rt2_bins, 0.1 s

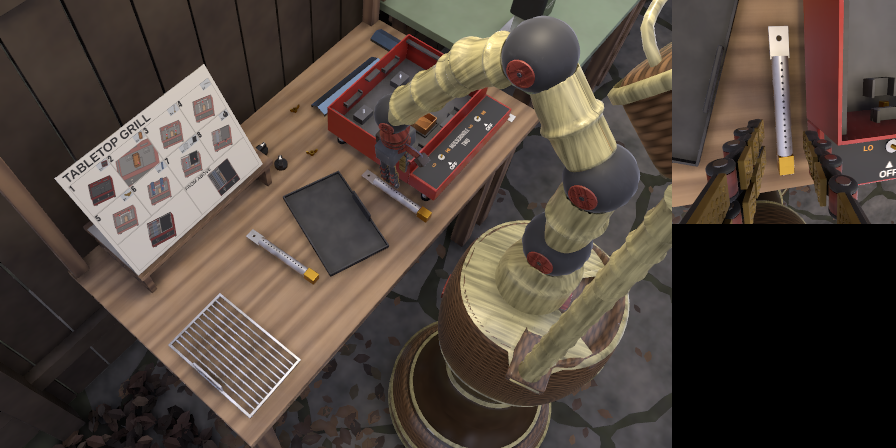R 421 -161 952, -4 -18 -98, -24 -95 18, 35. Base. Camera 159 687 2218, 23 -44 -87, -89 -45 0

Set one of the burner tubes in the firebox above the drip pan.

0 128 128 114 128 128 128 187 128 128 128
